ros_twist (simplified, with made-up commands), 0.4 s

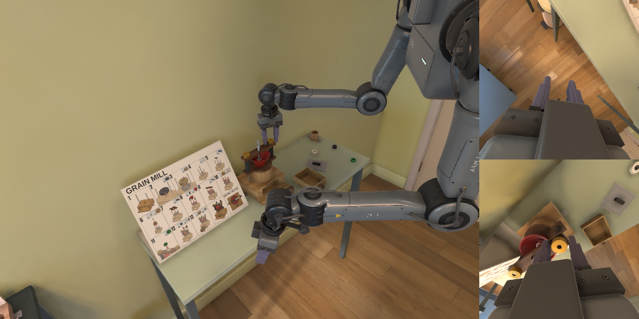R 498 -264 213, 0 0 -100, -89 -45 0, 38. L 435 270 167, 26 2 -97, 6 -100 0, 34. Base. Camera 300 790 908, 25 -77 -59, -96 -25 -9

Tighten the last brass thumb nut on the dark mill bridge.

right_twist: {linear: {x: 0.000, y: 0.000, z: 0.000}, angular: {x: -0.01, y: -0.01, z: 2.07}}
right_gripper: {position: 0.038}
left_twist: {linear: {x: 0.000, y: 0.000, z: 0.000}, angular: {x: 0.00, y: 0.00, z: 0.00}}
left_gripper: {position: 0.034}
cmd_vel: {linear: {x: 0.000, y: 0.000}, angular: {z: 0.000}}
